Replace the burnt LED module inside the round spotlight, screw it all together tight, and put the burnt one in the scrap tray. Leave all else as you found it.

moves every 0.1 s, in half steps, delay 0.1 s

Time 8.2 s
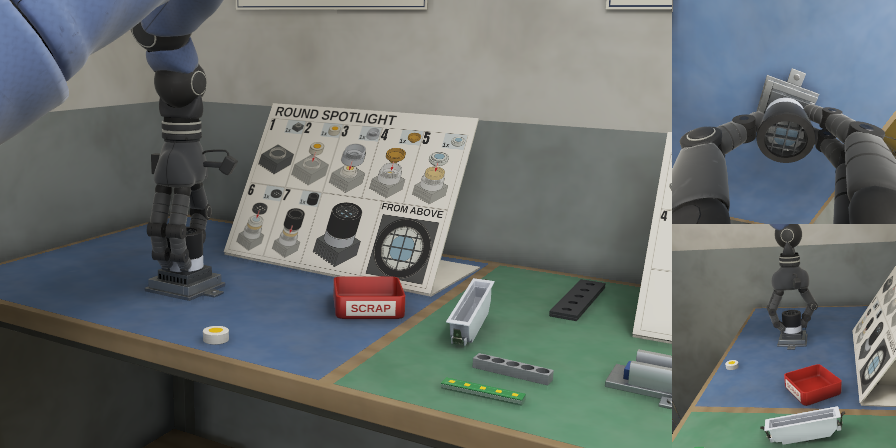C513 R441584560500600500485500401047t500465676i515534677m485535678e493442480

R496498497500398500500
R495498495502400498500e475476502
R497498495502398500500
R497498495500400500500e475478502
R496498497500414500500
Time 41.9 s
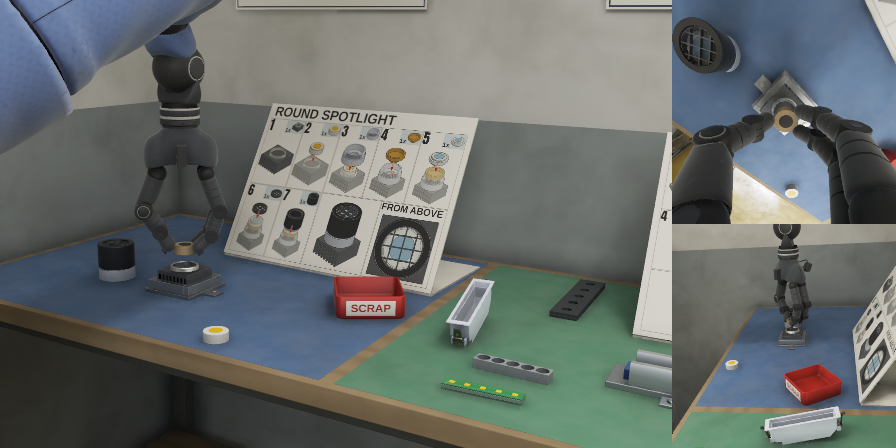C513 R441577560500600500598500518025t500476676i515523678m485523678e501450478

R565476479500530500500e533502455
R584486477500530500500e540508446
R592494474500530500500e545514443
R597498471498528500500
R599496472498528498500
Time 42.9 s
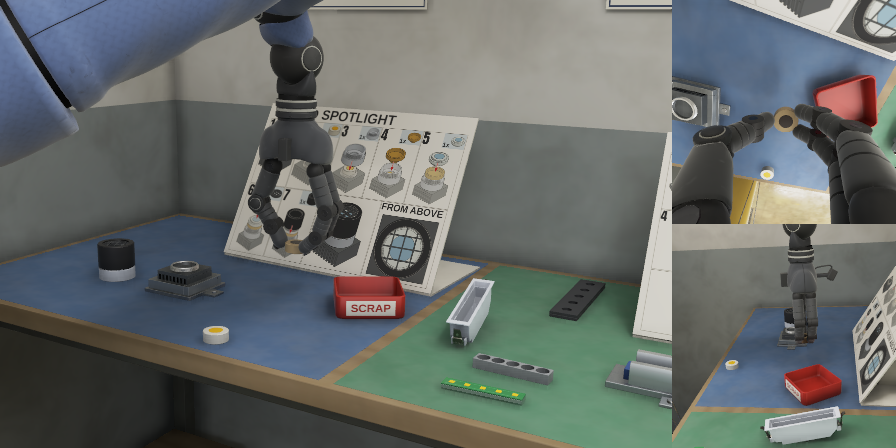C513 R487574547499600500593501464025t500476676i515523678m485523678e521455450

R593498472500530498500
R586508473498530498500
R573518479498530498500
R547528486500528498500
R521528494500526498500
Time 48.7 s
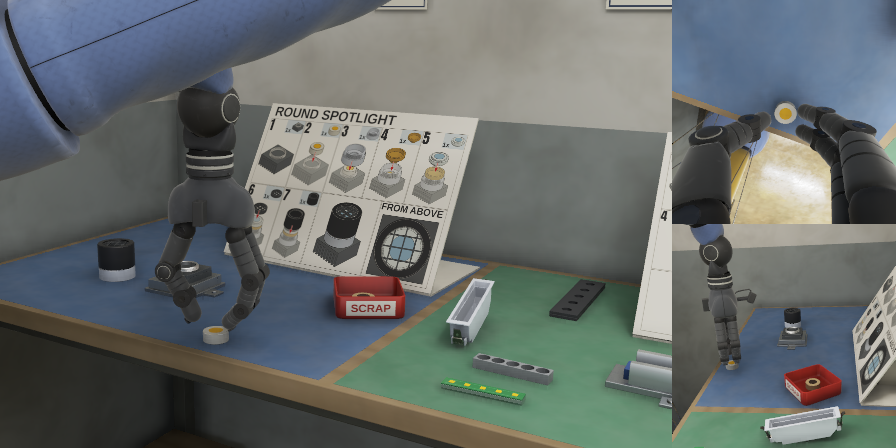C513 R460588505500600500598500482034t500471677i515527678m485527678e532466433

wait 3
R498500500t500496500i500504500m500504500
R498504502
R500506502
R498506500
R498506500
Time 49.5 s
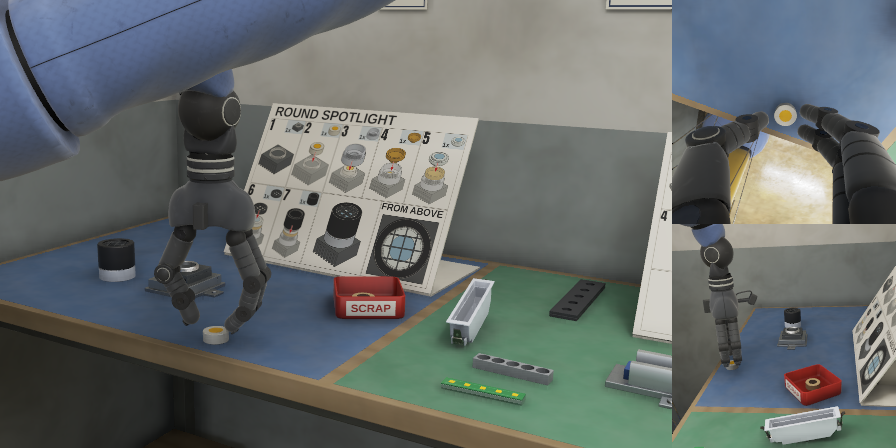C513 R460589505500600500598500482041t500468677i515530679m485531678e532467434

R496508499
R498508500
R498506498
R498506498
R496508499
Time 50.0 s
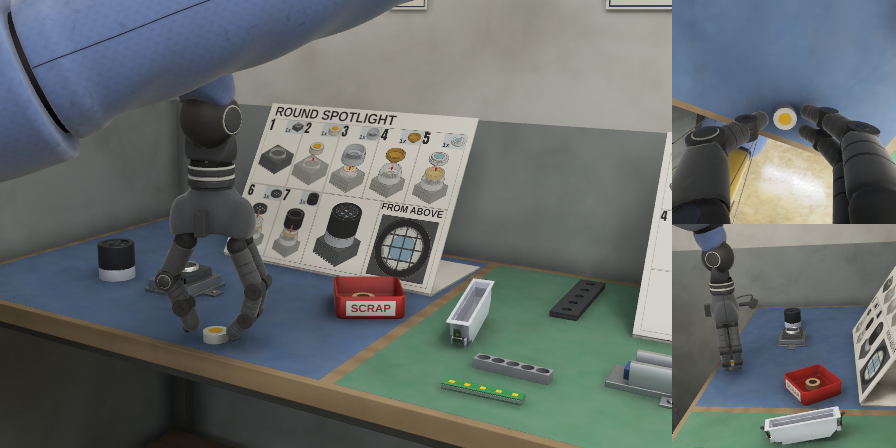C513 R460591505500600500598500482041t500467677i515531679m485531678e532468434

R496508499
R498506500
R498506500
R498496500i500501500
Rm500501500
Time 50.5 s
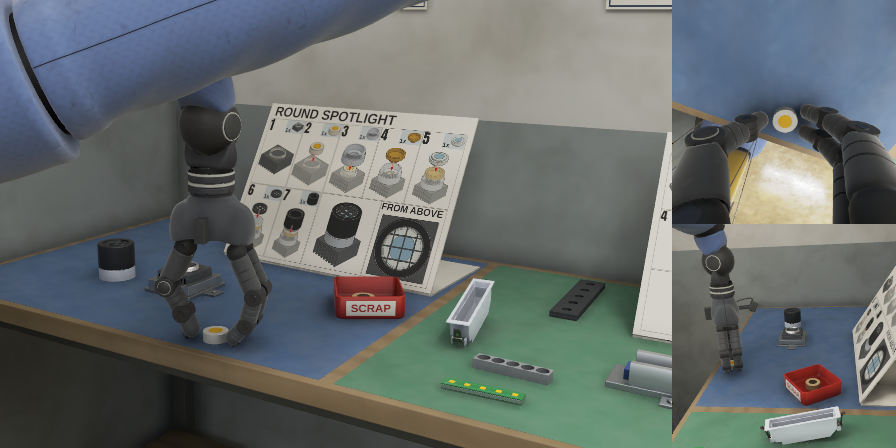C513 R460593505500600500598500482041t500467677i515531678m485531678e533469435

hold
R496498497
hold
hold
R498494500
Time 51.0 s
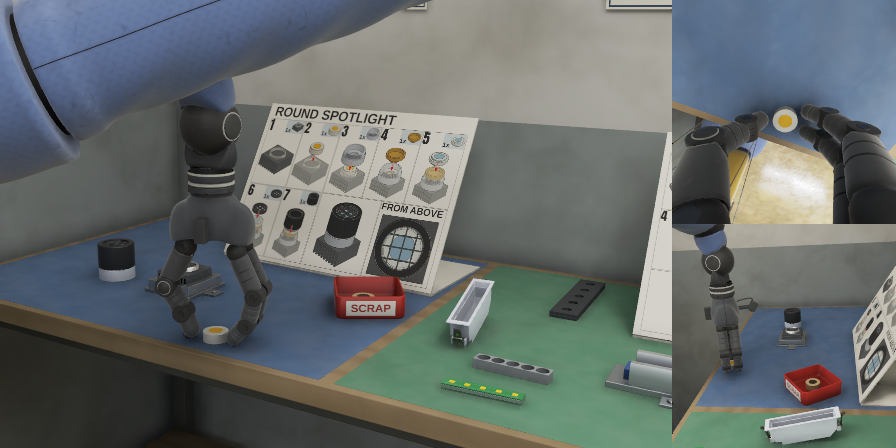C513 R460593505500600500598500482042t500467677i515531678m485532678e533470435

hold
R498494500
hold
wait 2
Rt500509500i500491500m500491500
Rt500512500i500488500m500488500
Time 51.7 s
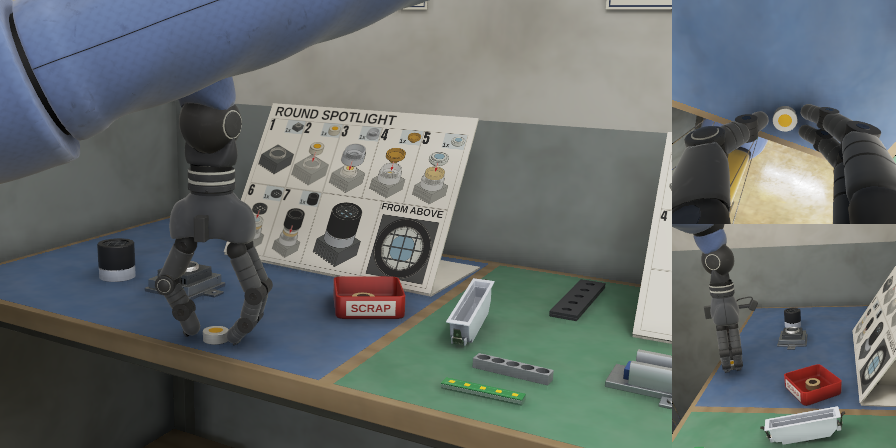C513 R460593505500600500598500482042t500467677i515531678m485532678e533469435

Rt500513500i500487500m500488500
Rt500502500i500498500m500499500
Rt500503498i500498498m500499499
Rt500506497i500496498m500496498
Rt500508497i500494498m500494498
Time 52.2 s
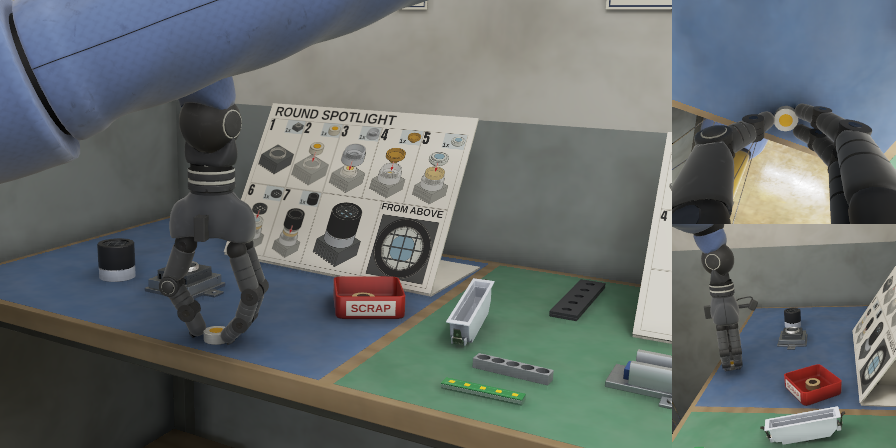C513 R460592505500600500598500482026t500476677i515524679m485524679e533469435

Ri500494498
R496488499t500508497i500493498m500494498
R496470499
R495448503500496500500
R494428511500490500500e489466484
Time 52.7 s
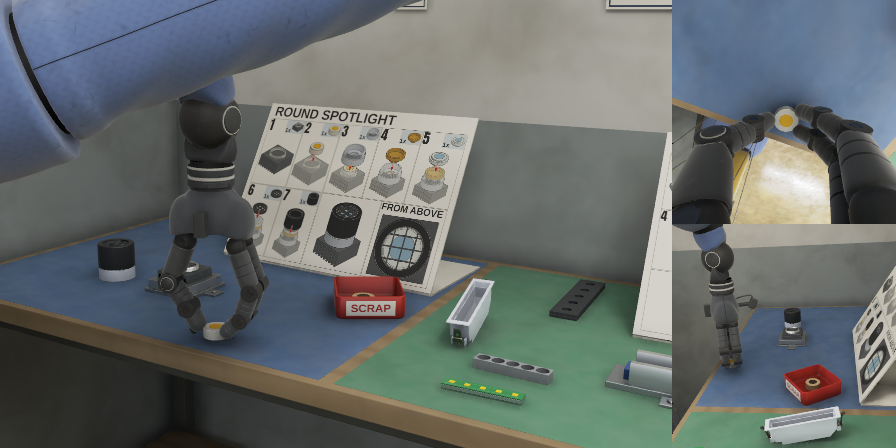C513 R460590505500600500598500482024t500477676i515523678m485523678e532468434

R486424534500486500500e479456506
R474436562500484500500e468456541
R466460585498482500500
R462482597500482500500
R461496599500484500500
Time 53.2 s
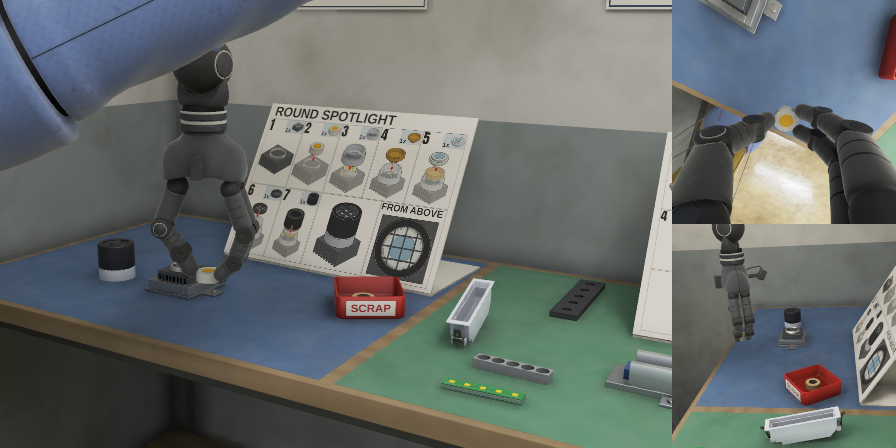C513 R456574518500600500600500494024t500477676i515523678m485523678e525457441

R463496601502484500500e455488589
R461498601502484500500
R461496601502484498500
R462502595502484498500
R465506589502484500500
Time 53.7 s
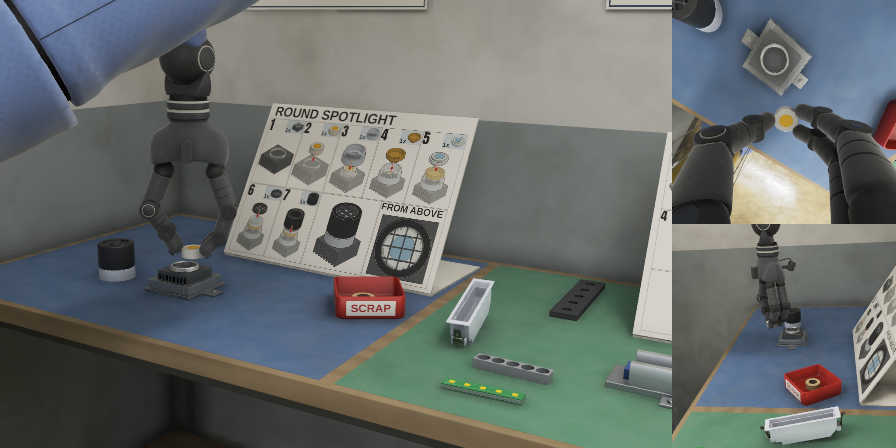C513 R446574544500600499600500509024t500477676i515523678m485523678e512453466

R473516568502484500500e467508555
R484524542502484500500
R490522519502488500500
R497512506
R498502500
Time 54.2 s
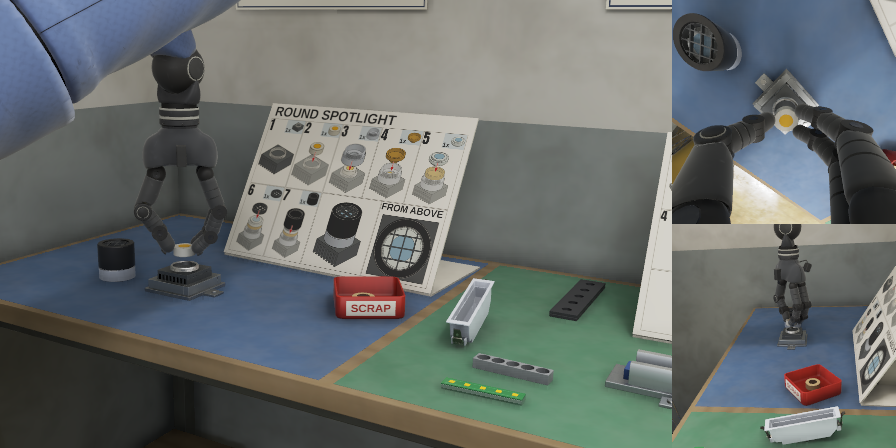C513 R440579560500600499597501522024t500477676i515523678m485523678e503455480

hold
R498498498502500498500
hold
hold
hold
